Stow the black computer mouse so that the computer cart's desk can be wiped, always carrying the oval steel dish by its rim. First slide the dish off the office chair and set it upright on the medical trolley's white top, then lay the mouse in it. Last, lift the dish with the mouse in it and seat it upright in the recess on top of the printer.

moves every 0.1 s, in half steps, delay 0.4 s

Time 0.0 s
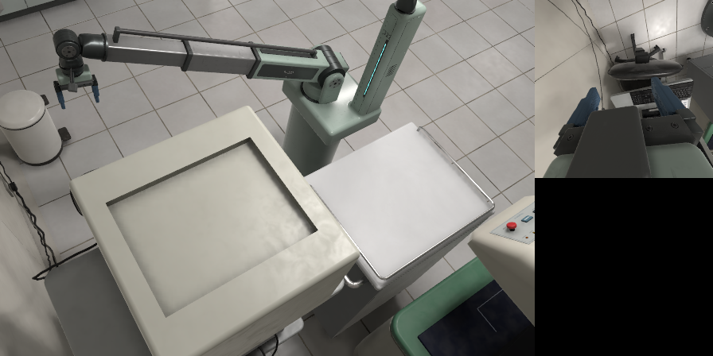C559 R379809500495599488591509540094e404760515

hold
R504504498504496504500
R509512495512492514493
R518522491520486526500
R527532486528480533494
R533538481532474536500
R539544476534468536491
R545548473536464536500
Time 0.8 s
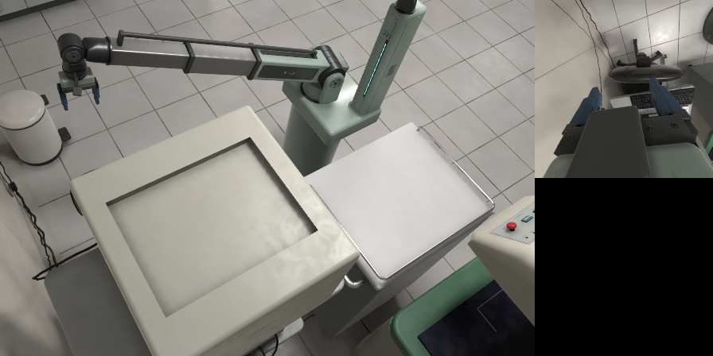C559 R380810499489599493589513544087e407761513

R554554466535462534491
R561560462532460528500
R565564460528460524491
R564564458522462518500
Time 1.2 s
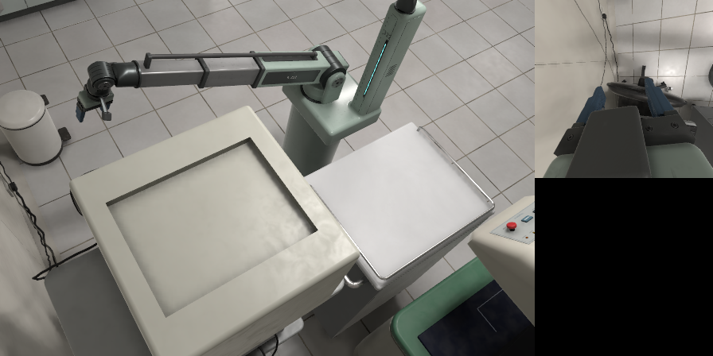C559 R388819495463592511572521566072e427772501

R567564455518464513491
R569564454514464511500
R571566455512462510491
R571568455510462506500
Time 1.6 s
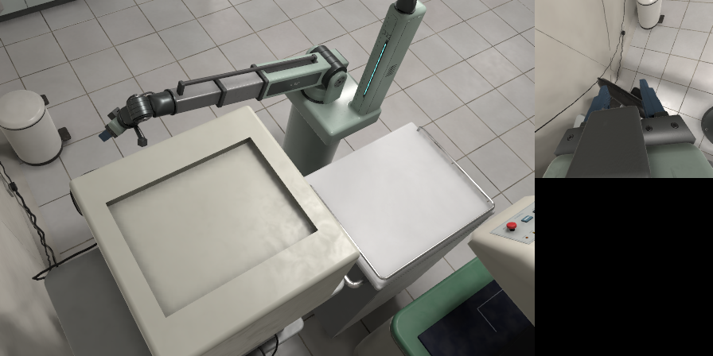C559 R401832487441579516545516588054e452791492

R569568456507464505500
R569568456507464505500
R571570459506464504500
R570574462505464502500
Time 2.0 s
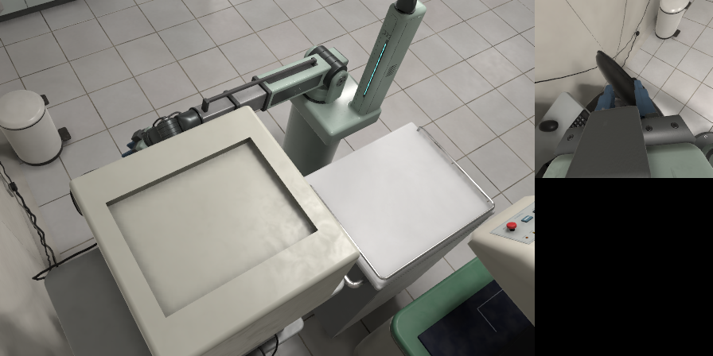C559 R416847477431572507518508598037e473807488

R567580468506464504500
R562584475506464504500
R558588482505464502500
R556590487505464502500
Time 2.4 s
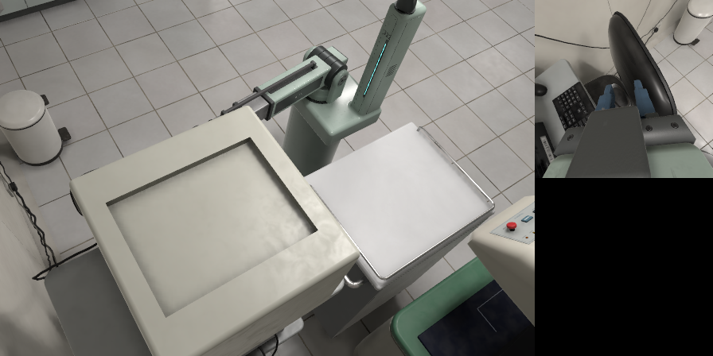C559 R431862468429570492491503600037e489822489

R555592493504464504500
R550594501504464504500
R547598508504464504500
R537598511504468504500
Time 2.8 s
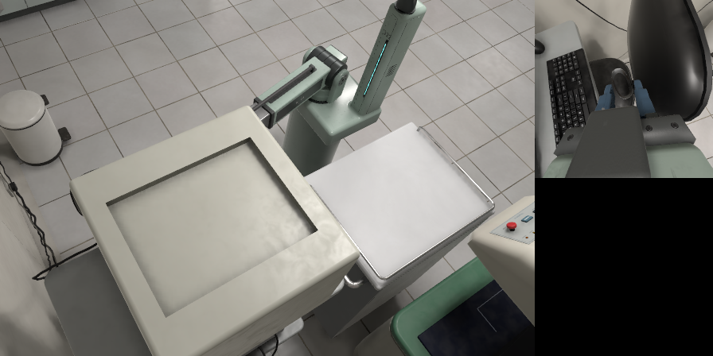C559 R444880462431568476465497594037e501838493

R528600515503470505500
R518604513503474505500
R507604510504478507500
R496604497505484509500
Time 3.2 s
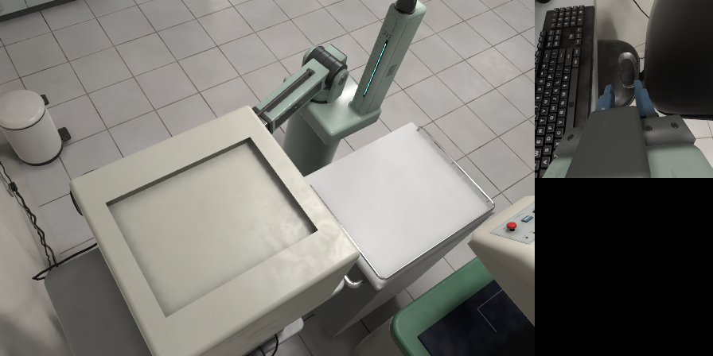C559 R455901463437567461442492581037e508856502

R487596487506492508500
R473586473508496507500
R462576461510496506500
R455560456509498504500
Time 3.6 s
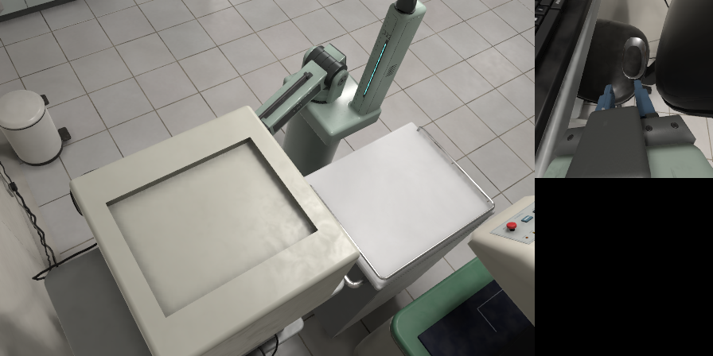C559 R458924465441564451429487569037e509875509

R449550452511500504500
R456534462510500502500
R468518476
R481508489502498499500
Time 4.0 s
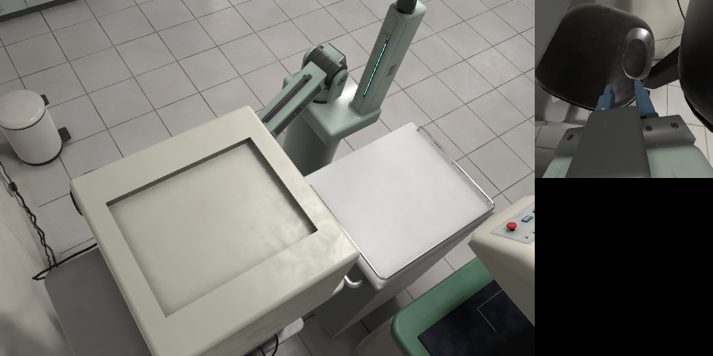C559 R451941459439564452427479565037e504892503

R491502496
R496500497
hold
hold
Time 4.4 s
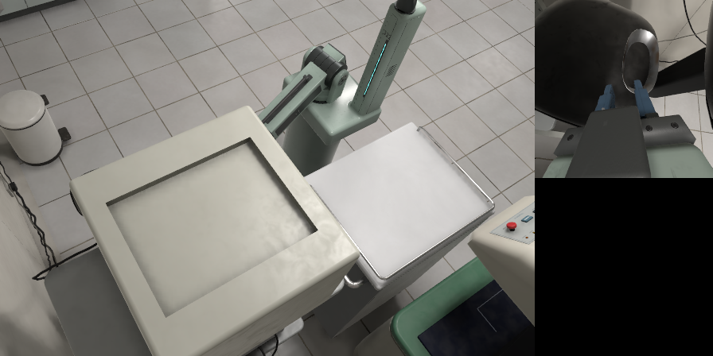C559 R443948451439565456427475564037e495899493

R497502499
R484512490
R468522481
R459530472
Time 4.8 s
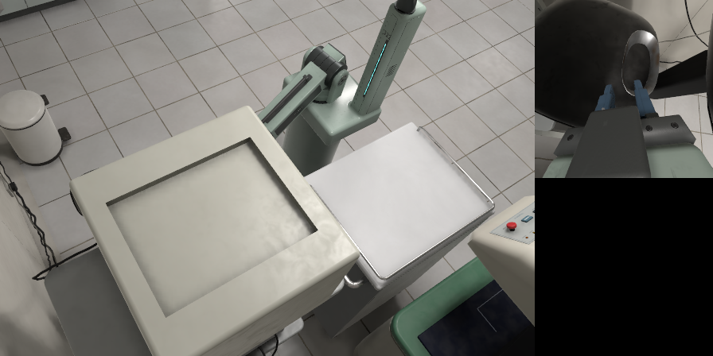C559 R442948451439566455427475563037e493900492

R459534472
R468534476501502502500
R478528482
R490516489500500500500
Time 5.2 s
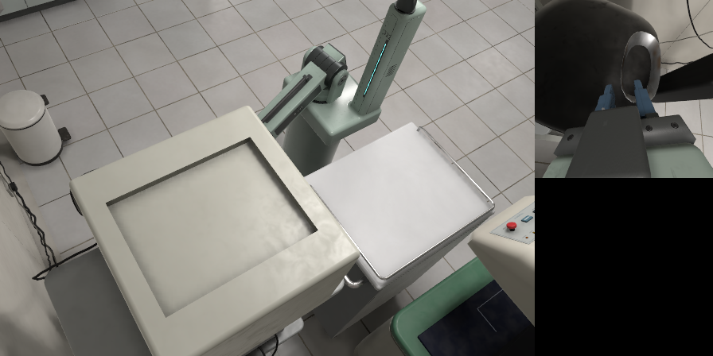C559 R437951448439566455427475563037e490902490

hold
R500500500
R500500500500500500463
hold
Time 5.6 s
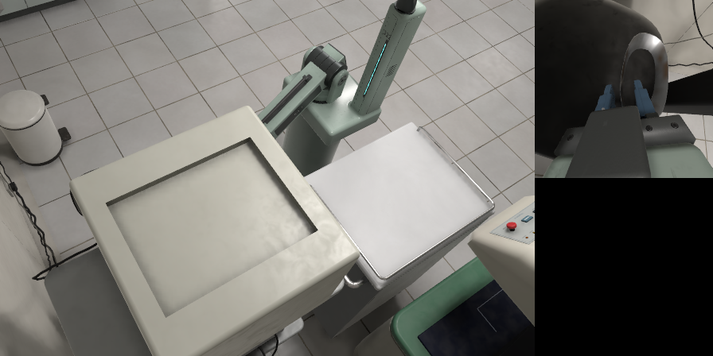C559 R431958443438565456427474564037e483909484

hold
hold
hold
hold
hold
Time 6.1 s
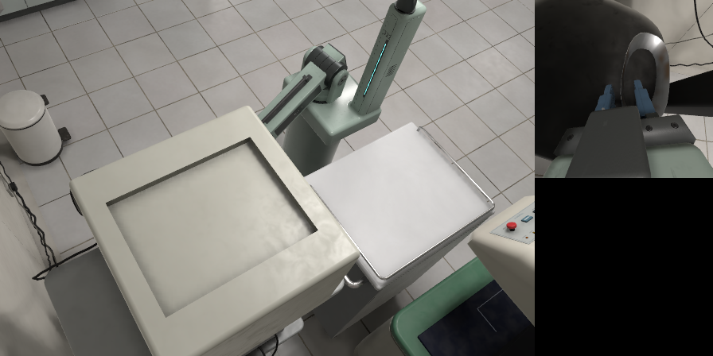C559 R431958443439565456427474563036e483909484

hold
hold
hold
R517492512
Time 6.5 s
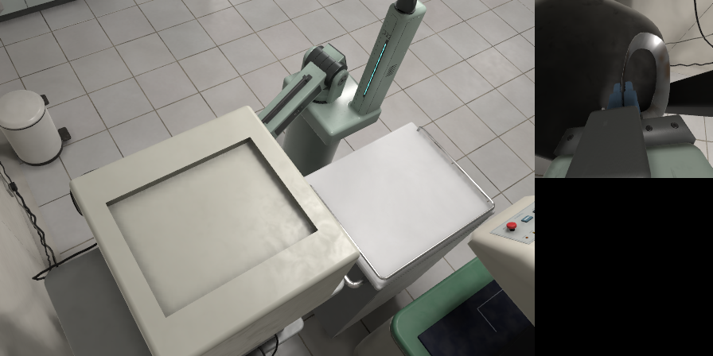C559 R431958443439565456427474563007e483909484

R537486524
R560482539
R575484547
R577484551
R568486546
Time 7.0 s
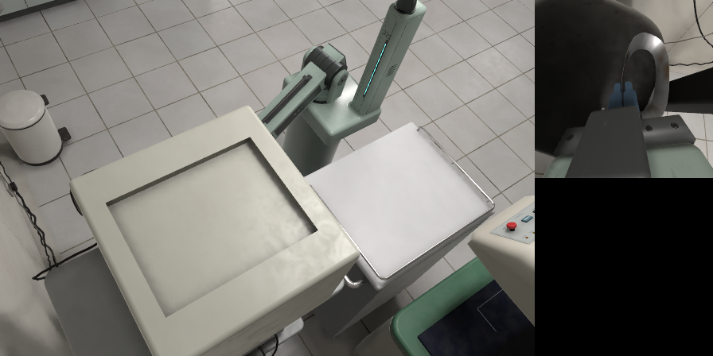C559 R433957445439565456427474563006e484909484

R551490535
R531494520
R513498509
R507500505
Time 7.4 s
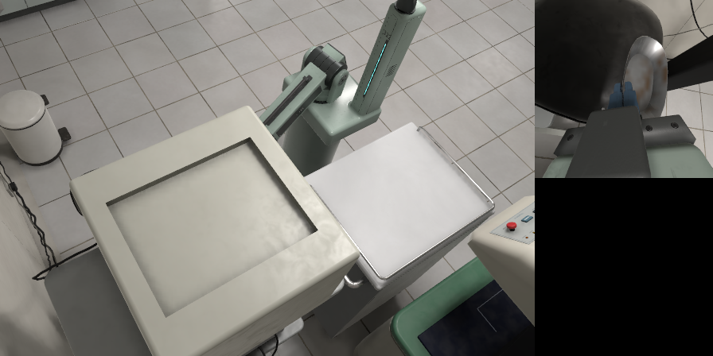C559 R448954455439565456427474563006e498905494

R504500503
hold
hold
hold
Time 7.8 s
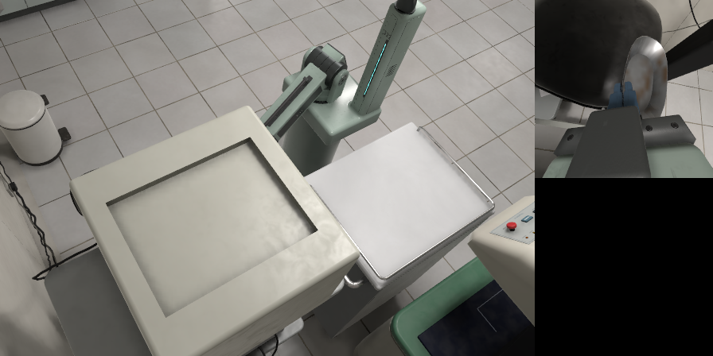C559 R455953459439565456427474563006e505903499

R508490507505494502500
R517478516509488504500
R527468522509480504500
R532464524509476504500
R536456527507474505500
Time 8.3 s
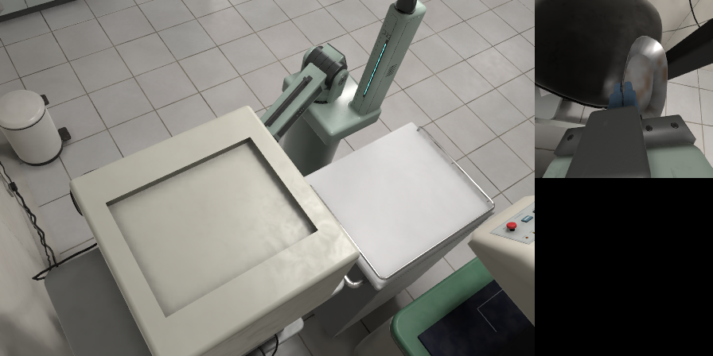C559 R455953459439566456427474563006e506903499

R538450526504474504500
R546434524501476502500
R548420520500482500500
R540412513500490500500
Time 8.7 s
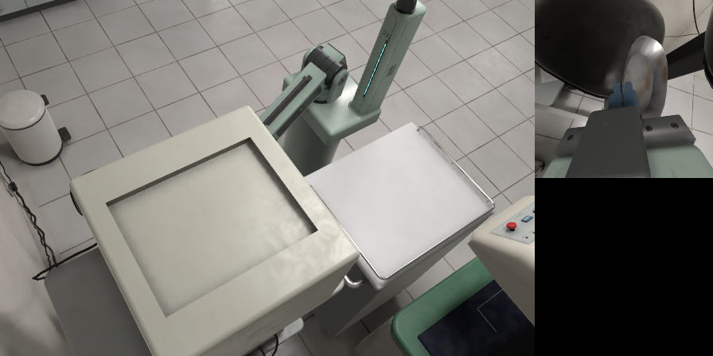C559 R460947463443567452420469551006e509896505

R530410505503498501500
R517408498504508503500
R507404492503516505500
R501402484505520509500
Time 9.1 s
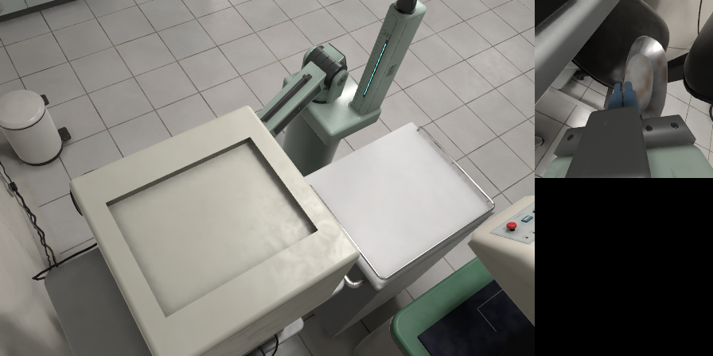C559 R470933468451567445413467537006e515884515

R500400478505524511500
R510400470503524510500
R526406462502520508500
R544420455500514504500
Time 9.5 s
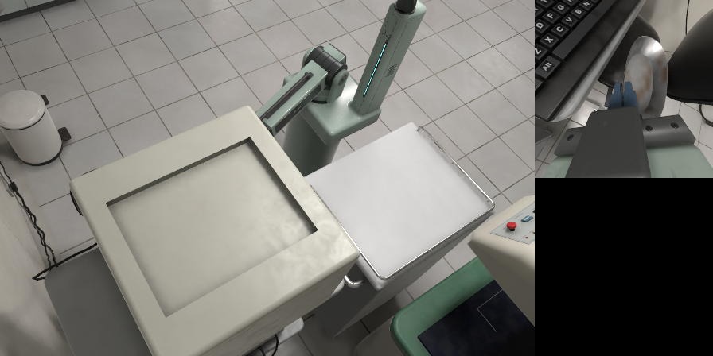C559 R474913468448568449415465540006e521866514

R559428448
R569436447
R575440449
R578440451500496500500
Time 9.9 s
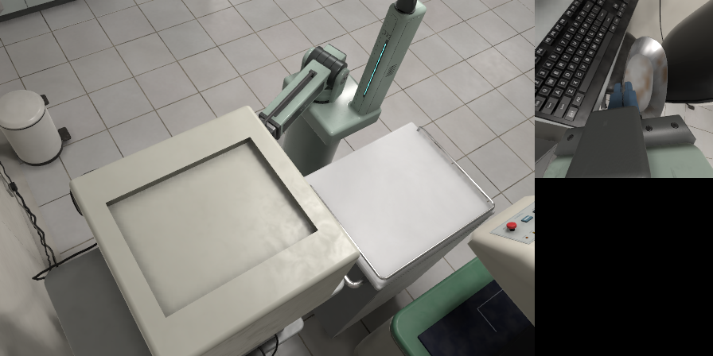C559 R477892462436566461425458552006e529850504

R578442454500494500500
R579442457500494500500
R583440460500492500500
R585442464500490500500
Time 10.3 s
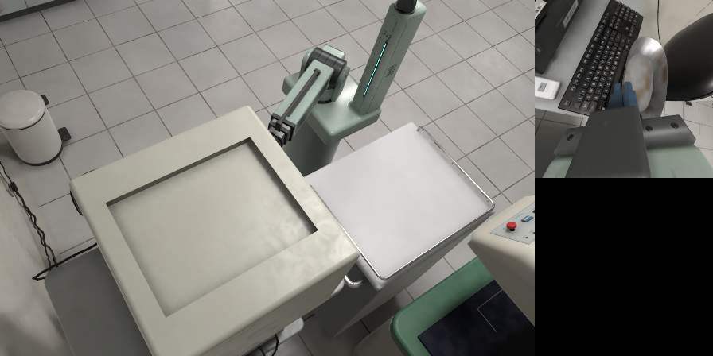C559 R491877451434566463427458554006e541838494

R587442465500488500500
R587442469500488500500
R588442471500486500500
R594442473500484500500
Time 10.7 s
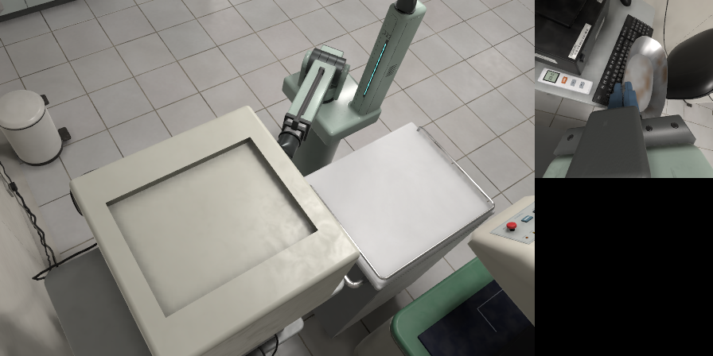C559 R509864442436566460425458551006e555828488

R593446475500484500500
R596452478500482500500
R597456480498482501500
R599458483498482501500
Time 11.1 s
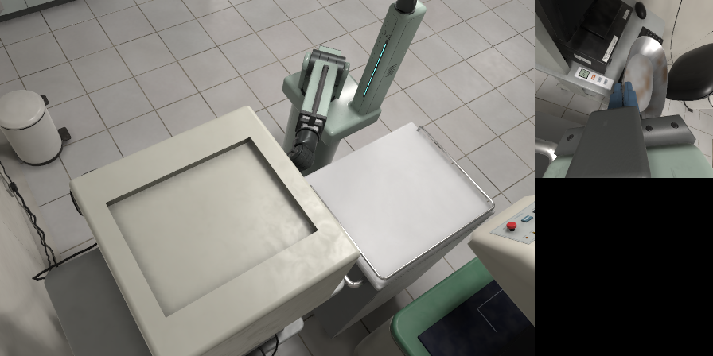C559 R528851435440566455421458544006e568817485

R604460483498480501500
R604464483498478501500
R605466485498476501500
R608470488498474501500
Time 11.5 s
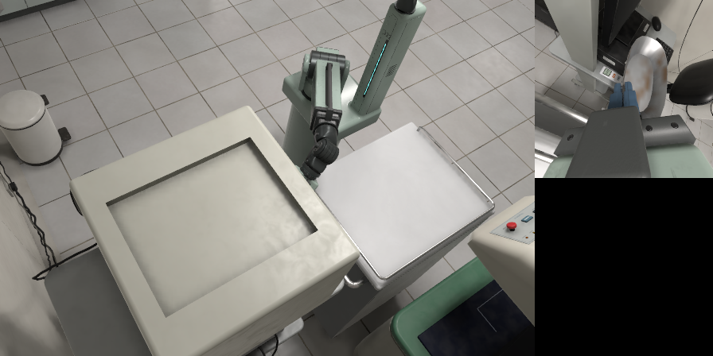C559 R549840430446566448416458534006e582809484

R611478489498472501500
R614486487497472499500
R611492489499472498500
R614498489498472501500
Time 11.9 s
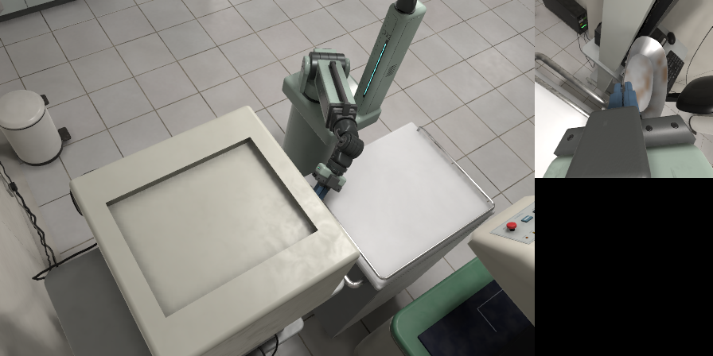C559 R571832427454565440412458521006e597802485

R615502489496472502500
R614508489498472501500
R612514490498472501500
R611524489500472500500
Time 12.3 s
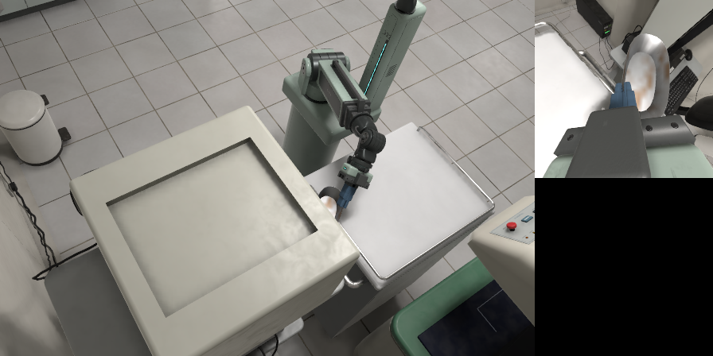C559 R595828425467565431409458504003e610800487

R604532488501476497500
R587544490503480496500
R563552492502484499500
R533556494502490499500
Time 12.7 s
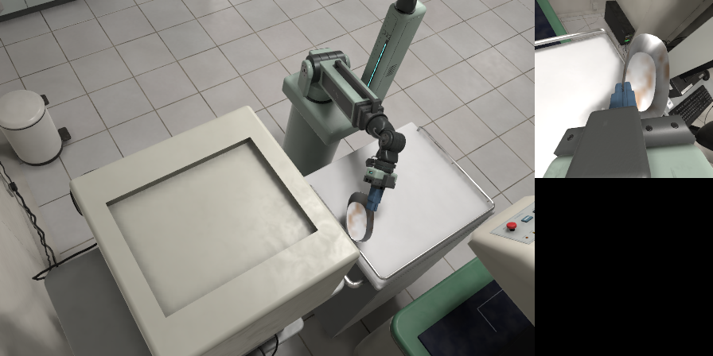C559 R620830423481564425411457486003e624801488

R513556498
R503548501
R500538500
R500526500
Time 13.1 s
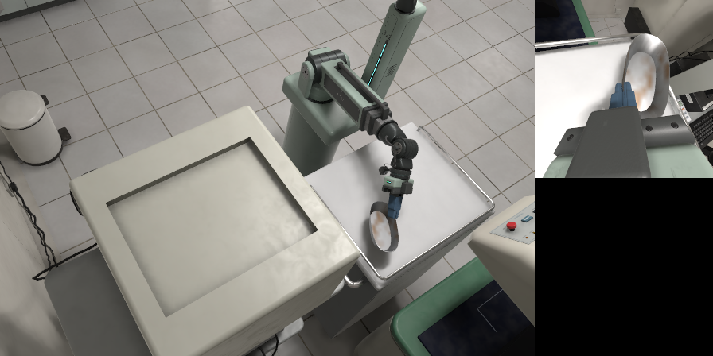C559 R639839421493565424414458472003e634808487

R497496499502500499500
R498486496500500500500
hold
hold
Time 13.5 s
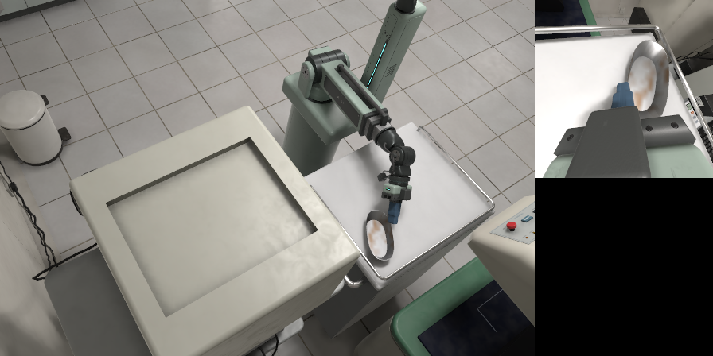C559 R641848420495564423414458471000e634815487

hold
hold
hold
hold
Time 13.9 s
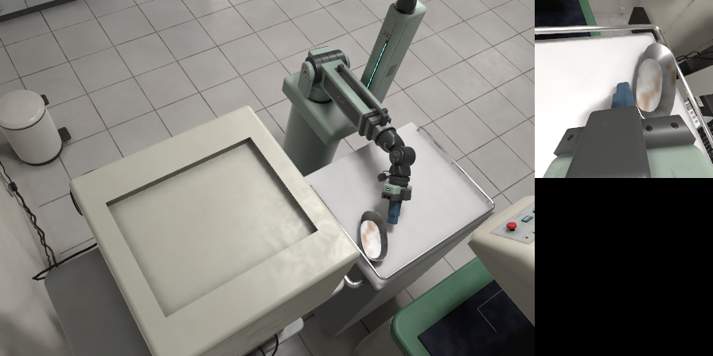C559 R641847420495564424414458470000e634815487

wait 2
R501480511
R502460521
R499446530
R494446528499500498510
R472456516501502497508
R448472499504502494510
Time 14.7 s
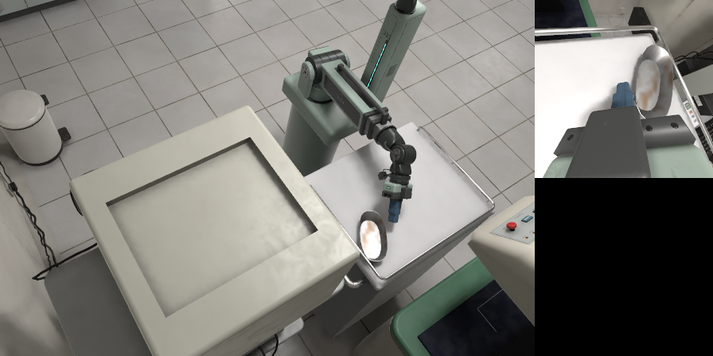C559 R641844422495565424414458470000e634814487

R423486485504502491500
R404494479504504491512
R397498478504504491500
R393498478502504490513
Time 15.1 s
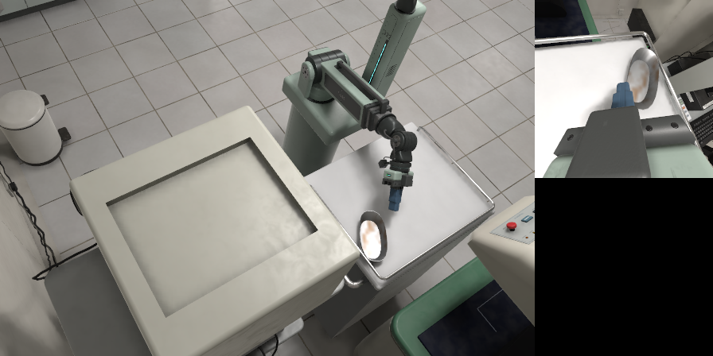C559 R637834426496565424413460471000e632805492

R395498479502504490500
R393500480502504490505
R393504480500506491500
R393508478500506491504
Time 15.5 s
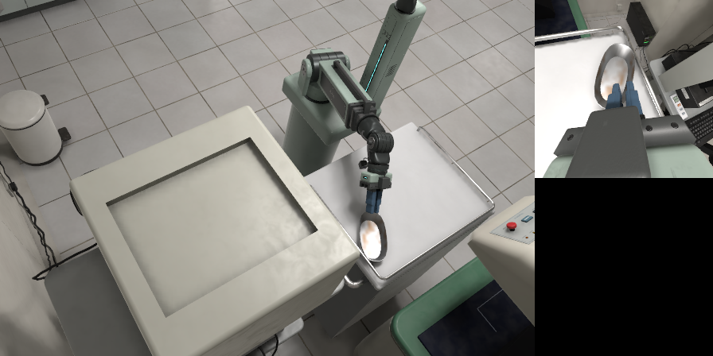C559 R616833422499568427410468471016e615802488

R395514479501506493500
R393520480501506493505
R394524482499506494500
R397528483499506494505
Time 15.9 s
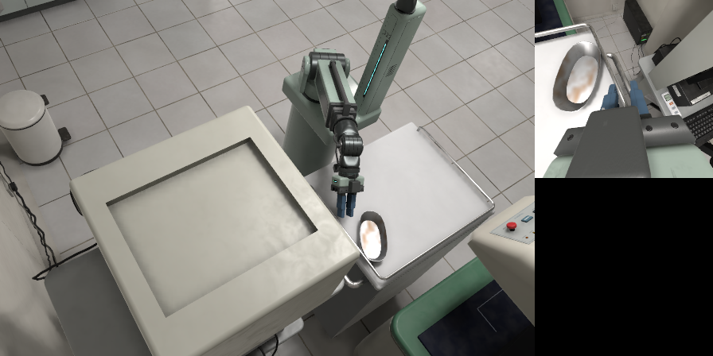C559 R593833418502568427407475474028e595802484

R394532482501508493500
R396530481502508495504
R397532483500506496500
R398532485500506496505
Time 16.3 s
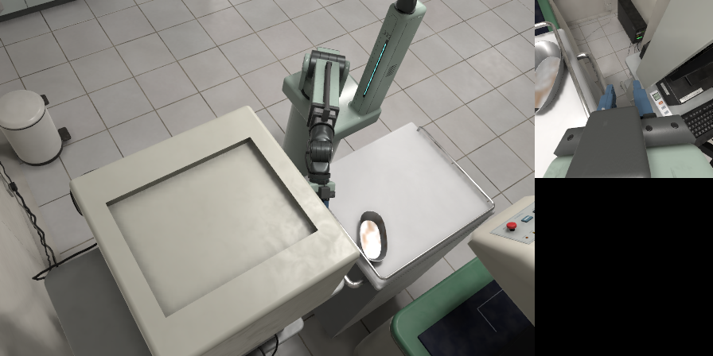C559 R571838413503568427405480478037e576805480

R398532485500508496500
R394532482500508496505
R398532480500508496500
R400530479500508496504
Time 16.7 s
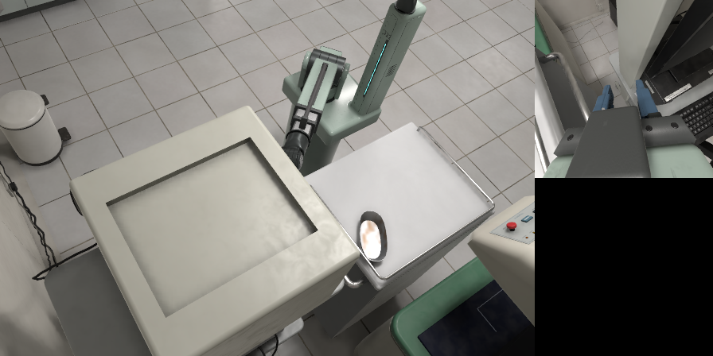C559 R548845410503568427403485482046e557810475

R399528477500508496500
R395528475501508497505
R396528472501510497500
R396528472501510497505
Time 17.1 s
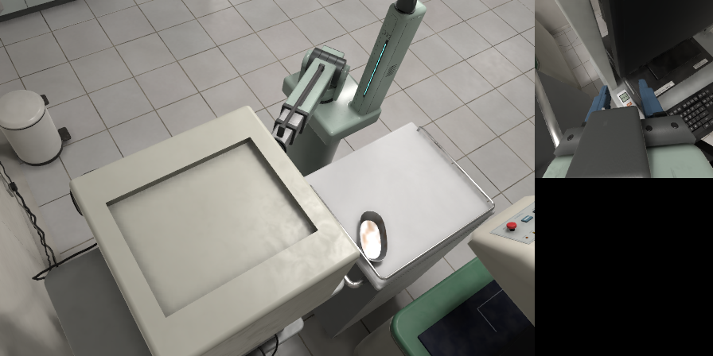C559 R526852405502568427401489487056e538816470

R401526472501510497500
R397528469501510497505
R399526468499510498500
R400524470498510496504
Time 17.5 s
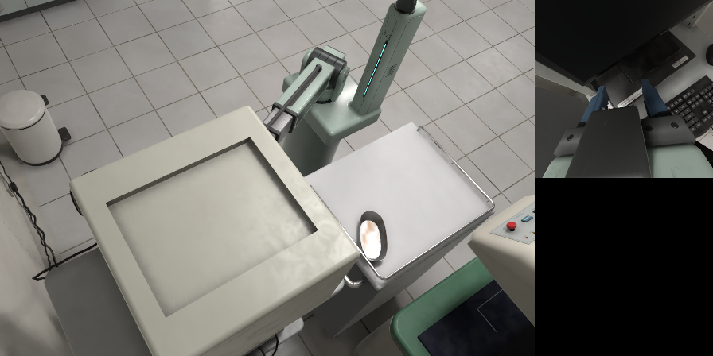C559 R503858400499568427401492494065e519821464

R395526470500510496500
R400526470501510497505
R397528469499512498500
R397528469499512498500
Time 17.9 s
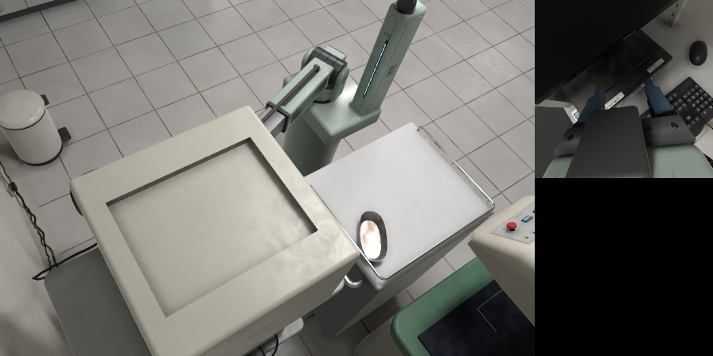C559 R481864393495568427400494501075e501825456

R395528470501510497500
R397526469499510498500
R399526468499512498500
R399530468499512498500
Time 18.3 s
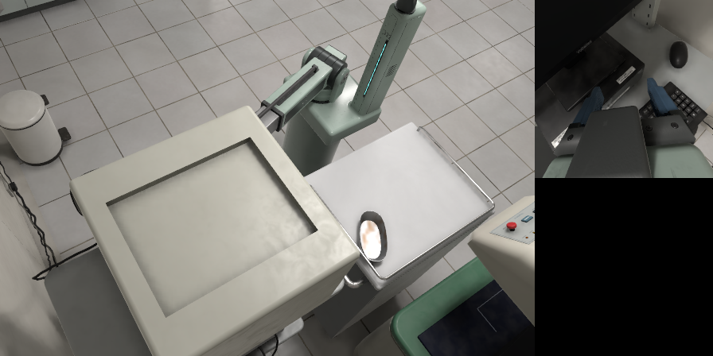C559 R459870387492568427400497509080e482830449

R400532466499512498500
R400534466497512499500
R411532467498512501500
R424528469500510500500
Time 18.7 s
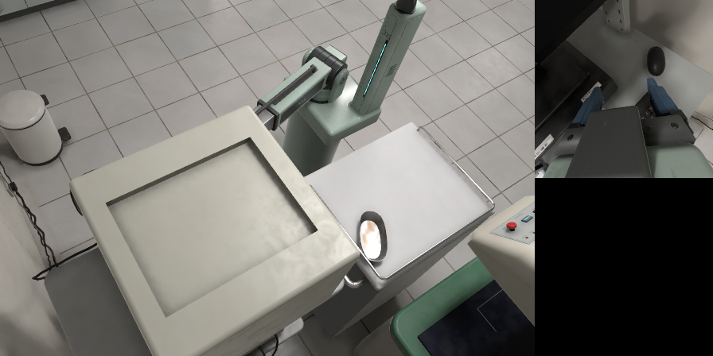C559 R436875380487568428401499516080e463836441

R444520479500508500500
R465514489500506500500
R484506495
R492502497
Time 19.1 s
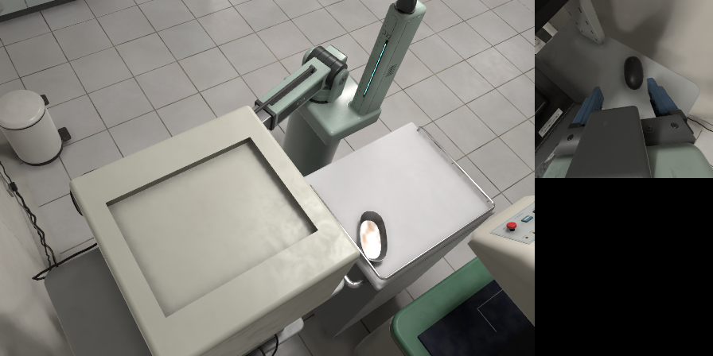C559 R416883373481567428403500525080e446842433

R497500499
hold
hold
R500514487
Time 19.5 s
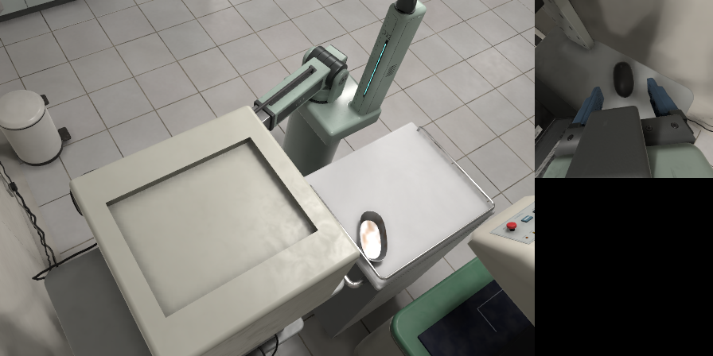C559 R409885370479567429404500528080e439845429

R497532472500502500497
R495548460
R495556455
R493556454
R491548460
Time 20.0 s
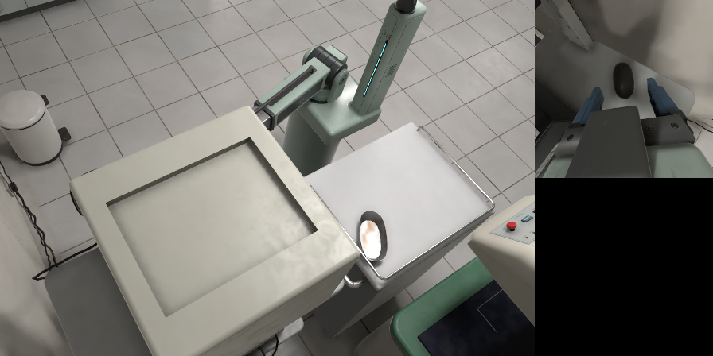C559 R409887368479567429404500528080e439846428

R491540469
R493530477
R496516488
hold
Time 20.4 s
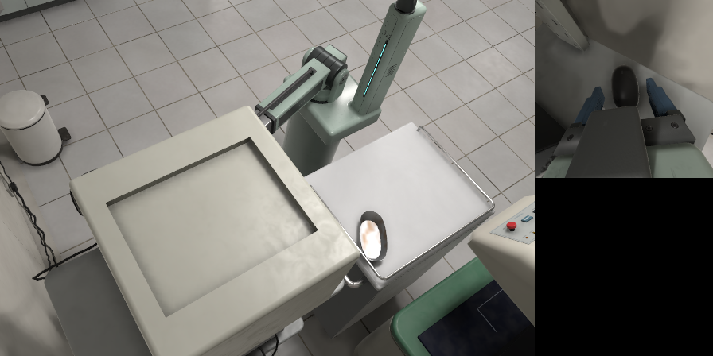C559 R407899359479567429404500529077e437856419

hold
R500500500500500500494
hold
hold
